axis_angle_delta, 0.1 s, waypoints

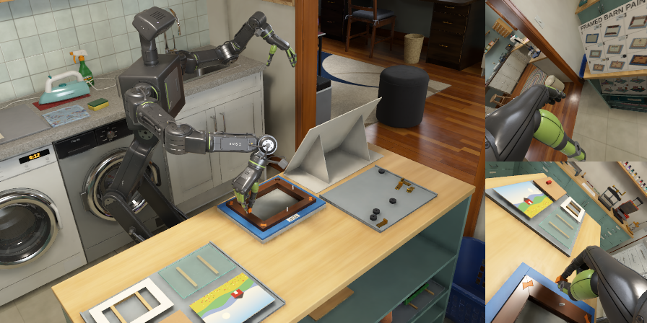R 505 -476 105, -1 -1 -100, -62 -78 1, 0, tips 15 39 124, 16 56 126, 7 45 62, -10 42 56, -22 42 51. L 513 337 328, -1 0 -100, -100 0 1, 96, tips 15 12 123, 21 -106 124, 4 -106 125, -13 -107 122, -28 -104 102. Base. Camera 805 -1773 1061, -20 84 -50, 98 20 -6

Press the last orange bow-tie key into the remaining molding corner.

right position: -0.3 0.0 0.2; rotation: -0.13 -0.46 -0.88 0.6; thumb: 0.1 1.2 -0.4; index: 0.2 -1.2 -0.4; middle: 0.0 0.0 0.0; ring: 0.0 0.0 0.0; little: 0.0 0.0 0.0
left position: -0.3 0.0 0.2; rotation: -0.14 -0.99 0.05 0.3
base: -0.1 0.0 0.0
